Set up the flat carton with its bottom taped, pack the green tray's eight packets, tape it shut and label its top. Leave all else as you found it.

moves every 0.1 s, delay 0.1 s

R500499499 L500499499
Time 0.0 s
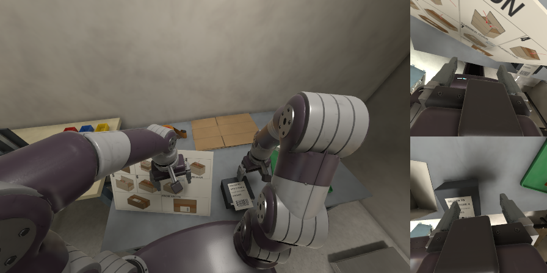C547 R551653330500600500596500526094e542540289 L474630309500600499596500526094e451536254

R499497499 L500497499
R499491499e500492500 L499491500e500492500
R500483499e500483501 L499484500e500483501
R500477500e500478500 L500477499e500478500
R500473500e499477496 L500473499e499478497
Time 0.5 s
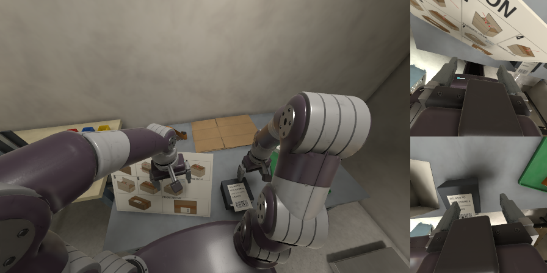C547 R551653330500600500597500526094e542540289 L474629309500600499596500526094e451536254

R499475499e499478497 L499475499e499479498
R499478499e500479499 L499478499e500479500
R500479500e500479500 L500479499e500479500
R500479500e500479501 L500480500e500479500
R499479499e500479501 L500480500e500479500
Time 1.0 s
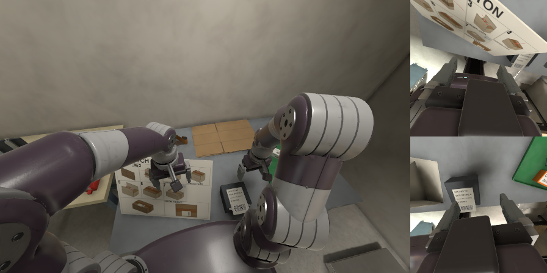C547 R551652330500600500597500526094e542541288 L474628309500600499596500526094e451537254

R499481499e500480501 L499480499e500479501
R500485499e501482506 L499485499e501480503
Re501489505 L499493499e501488503
hold
hold
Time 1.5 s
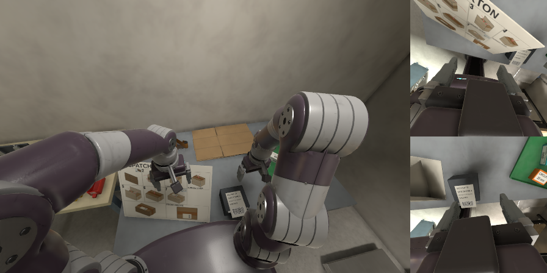C547 R551654330500600500597500526094e542540290 L474630309500600499596500526094e451536255

hold
hold
hold
B501495501
B503486502
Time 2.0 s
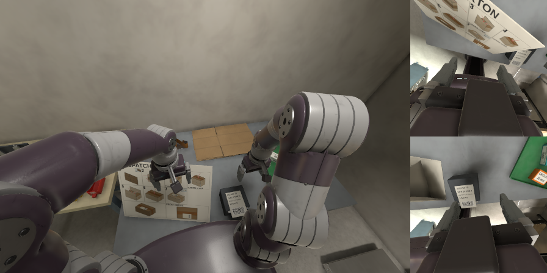C547 R551653330500600500597500526094e542540289 L474630309500600499596500526094e451536254

B506476504
B509466505
B511457507
B513449508
B514444509
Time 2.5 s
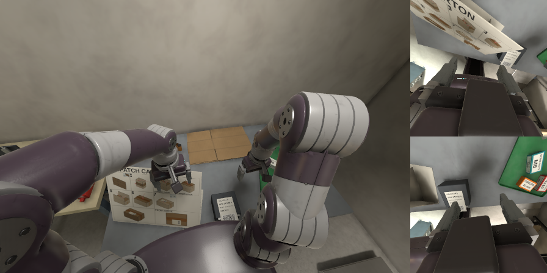C547 R551653330500600500597500526094e541540288 L474630309500600499596500526094e449536254

B515439510
L501499500 B516436510
B517435510
B516436510
R499499500 B515438510
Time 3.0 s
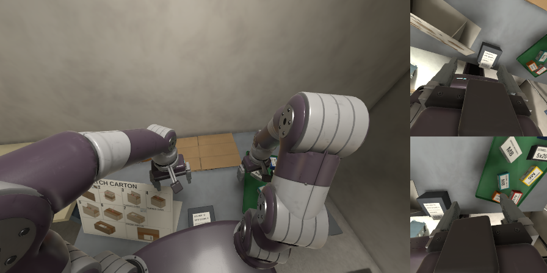C547 R550654330500600500597500526094e539540288 L474629309500600499596500526094e448536253

B514443509
B513449508
B511456507
B509464506
B507474504
